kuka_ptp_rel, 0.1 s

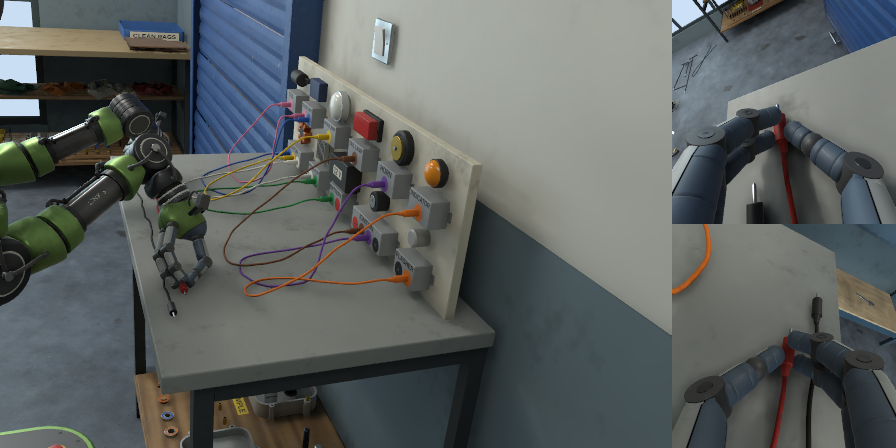R joints -41 -3 112 -46 -101 166, 394 -157 16, -8 -82 -57, -88 -21 43, 4, tips 0 -8 144, 12 11 147, -12 13 147. L joints 19 -14 123 -21 -69 120, 389 481 17, -10 82 -56, 88 -19 -43, 3, tips 0 9 144, 12 -10 147, -12 -13 147. Torso joints 547. Base. Camera 229 -1190 580, 35 85 -39, 93 -34 9

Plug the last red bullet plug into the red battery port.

R: PTP_REL {A1 0.27, A2 0.34, A3 -0.49, A4 0.58, A5 -0.59, A6 -0.70}
R: GRIP(4.5)
R: SET_thumb({thumb_x 0.0, thumb_y -2.4, thumb_z -0.3})
R: SET_index({index_x 0.0, index_y -1.4, index_z 0.1})
R: SET_middle({middle_x 0.0, middle_y 2.0, middle_z -0.1})
L: PTP_REL {A1 -0.19, A2 0.56, A3 -0.56, A4 -0.44, A5 -1.11, A6 -0.20}
L: GRIP(2.9)
L: SET_thumb({thumb_x 0.0, thumb_y 1.0, thumb_z -0.3})
